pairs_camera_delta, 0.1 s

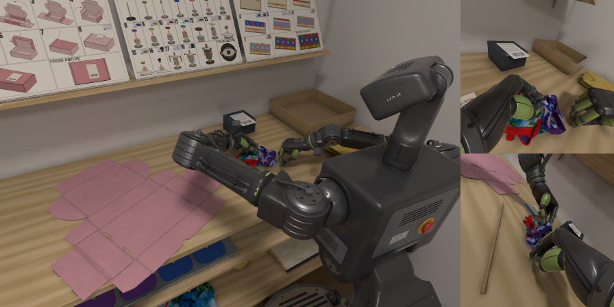R 219 37 1174, -25 73 63, -87 -45 18, 0, tips 15 44 124, 24 51 125, 5 51 125, -10 41 62, -21 40 56. L 105 -18 1196, 81 47 36, 3 57 -82, 0, tips 16 -41 123, 24 -52 126, 6 -49 123, -9 -37 59, -21 -38 54. Base. Camera 1466, 2 -82 -57

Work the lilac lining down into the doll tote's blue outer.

R: position x=-1 y=-4 z=-3 rotation rx=+0.0 ry=-0.2 rz=-0.2 thumb thumb_x=+1 thumb_y=+3 thumb_z=-1 index index_x=+0 index_y=-1 index_z=+0 middle middle_x=+0 middle_y=+0 middle_z=+0 ring ring_x=+0 ring_y=+0 ring_z=-1 little little_x=+0 little_y=+0 little_z=+0 | L: position x=+0 y=+0 z=+0 grip=+1 thumb thumb_x=+6 thumb_y=-39 thumb_z=-24 index index_x=-7 index_y=+22 index_z=-12 middle middle_x=-1 middle_y=+17 middle_z=-11 ring ring_x=+0 ring_y=+0 ring_z=+0 little little_x=+1 little_y=+0 little_z=+0
